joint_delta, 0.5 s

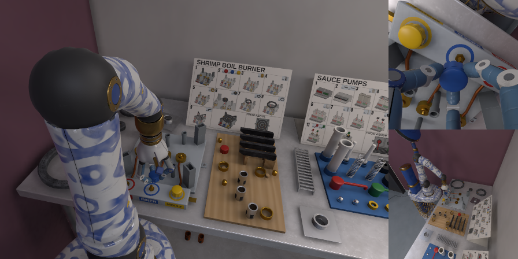R joints 4 -5 7 138 0 47 -86, 331 15 101, 0 -1 -100, 0 100 -1, 26, tips 0 -21 144, 19 11 145, -18 10 144. Torso joints 449. Base. Camera -159 -168 701, 77 11 -62, 18 -98 6

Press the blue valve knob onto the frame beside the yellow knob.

R490538511527502435520485t500525486i467480474m533483476 B500500500
